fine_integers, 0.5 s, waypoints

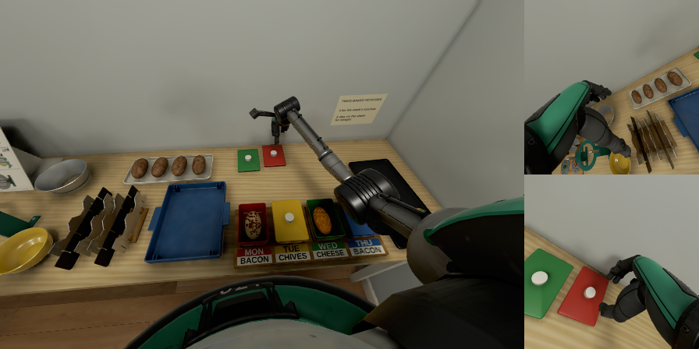R 654 -207 126, 0 0 -100, 98 -19 0, 46, tips 15 16 124, 24 77 126, 7 77 126, -10 40 66, -22 39 60. L 445 390 488, -1 1 -100, -100 0 1, 96, tips 15 12 123, 21 -106 124, 4 -106 125, -13 -107 122, -28 -104 102. Base. Head -12 50. Camera 79 -27 608, 62 -13 -77, -21 -98 -1
65370,-20658,12604,-24191,-20025,5,4586,1528,1620,12395,2372,7684,12552,657,7728,12553,-995,4008,6603,-2155,3906,5983,44473,38953,48753,22197,-22190,-218,9600,1511,1199,12309,2108,-10568,12423,399,-10622,12529,-1252,-10687,12155,-2813,-10440,10220,0,0,0,-2087,8736

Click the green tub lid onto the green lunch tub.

65404,-19835,12757,-24241,-20075,108,4568,1532,1548,12394,2376,7748,12553,660,7722,12556,-999,4011,6589,-2136,3906,5985,44522,40045,48384,22149,-22139,-113,9600,1511,1198,12309,2108,-10568,12423,399,-10622,12529,-1252,-10687,12155,-2813,-10440,10220,223,6785,758,-2082,8734
